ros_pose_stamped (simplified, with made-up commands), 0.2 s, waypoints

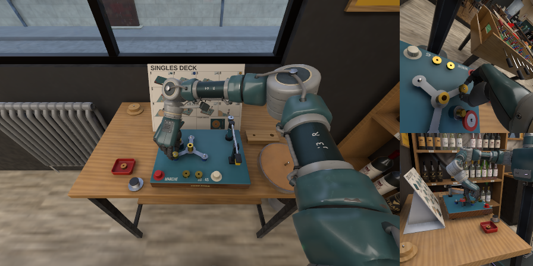R 495 -25 881, 0 -1 -100, -83 56 0, 10, tips 15 30 124, 15 65 125, 7 45 63, -10 43 56, -22 42 51. Base. Camera 133 -24 1344, 68 -18 -71, -26 -97 0
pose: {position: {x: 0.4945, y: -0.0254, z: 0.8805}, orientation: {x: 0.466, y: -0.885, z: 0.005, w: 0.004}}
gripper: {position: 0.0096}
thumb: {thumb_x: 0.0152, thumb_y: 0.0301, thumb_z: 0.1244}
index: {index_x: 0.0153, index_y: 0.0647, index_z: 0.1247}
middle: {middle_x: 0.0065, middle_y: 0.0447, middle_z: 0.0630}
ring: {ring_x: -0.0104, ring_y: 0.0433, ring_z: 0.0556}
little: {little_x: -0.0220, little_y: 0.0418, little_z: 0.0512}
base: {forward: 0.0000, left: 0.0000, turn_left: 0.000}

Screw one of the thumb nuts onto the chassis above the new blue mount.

pose: {position: {x: 0.4939, y: -0.0257, z: 0.8801}, orientation: {x: 0.474, y: -0.880, z: 0.004, w: 0.003}}
gripper: {position: 0.0000}
thumb: {thumb_x: 0.0177, thumb_y: 0.0416, thumb_z: 0.1213}
index: {index_x: 0.0167, index_y: 0.0553, index_z: 0.1220}
middle: {middle_x: 0.0065, middle_y: 0.0444, middle_z: 0.0632}
ring: {ring_x: -0.0102, ring_y: 0.0430, ring_z: 0.0557}
little: {little_x: -0.0216, little_y: 0.0417, little_z: 0.0512}
base: {forward: -0.0001, left: 0.0001, turn_left: 0.000}
